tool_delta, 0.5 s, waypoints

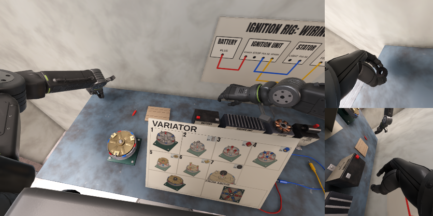R 262 407 354, 4 92 38, -89 -13 43, 16, tips 13 19 104, 13 59 106, 5 36 62, -9 34 55, -18 33 50. L -358 537 522, -1 100 1, 77 1 -63, 24, tips 12 -19 104, 20 -56 105, 5 -57 105, -8 -34 51, -18 -33 46. Base. Camera 589, 0 78 62, 100 0 0

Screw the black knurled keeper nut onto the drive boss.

R500500500500500500501t500500500i500499500l500500500 L477534498499500500485t502482495i498510497m500507498r499499497l500499497 B500500500
